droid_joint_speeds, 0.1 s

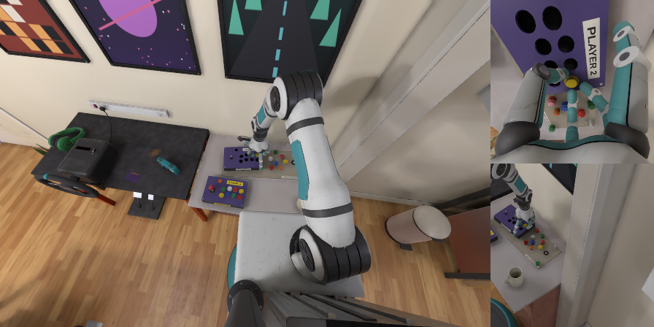R joints -17 59 94 0 27 76, 581 156 60, 0 0 -100, 50 -87 0, 29, tips 0 -23 146, 90 -29 145, 13 18 146, -13 19 146, -90 -29 145. Torso joints 696. Camera 9 192 970, 48 3 -87, 6 -100 0

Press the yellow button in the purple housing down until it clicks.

[0.00, -0.07, 0.05, 0.00, 0.02, 0.00, 0.86, 0.000, 0.034, 0.000, 0.000, 0.000, 0.000, -0.016, -0.026, -0.009, 0.017, -0.026, 0.000, 0.000, 0.000, 0.000, 0.000]
